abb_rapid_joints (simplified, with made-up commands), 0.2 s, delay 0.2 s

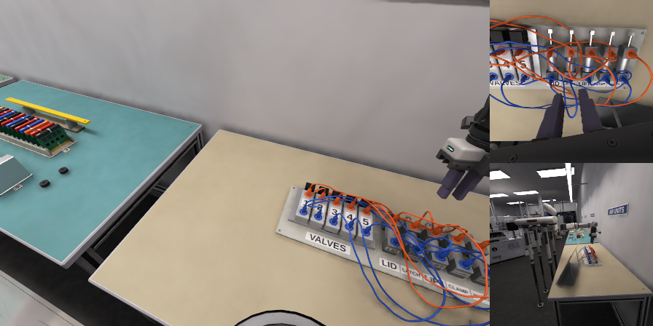R joints 71 114 -94 83 -66 99 -4, 706 -265 213, -16 -4 -99, 27 -96 0, 21. Torso joints 656. Base. Camera 246 33 592, 67 29 -69, 39 -92 0
MoveAbsJ [70.5,114.4,-93.7,83.4,-65.9,99.0,-3.7], v10, fine, tool0;
g_MoveTo 21.3;
Set_torso [656.0];
Set_base [0.0,0.0,0.0];

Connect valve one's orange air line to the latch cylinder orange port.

MoveAbsJ [70.3,114.7,-93.6,82.9,-65.6,99.6,-3.9], v20, fine, tool0;
g_MoveTo 61.3;
Set_base [-0.1,-0.2,0.0];
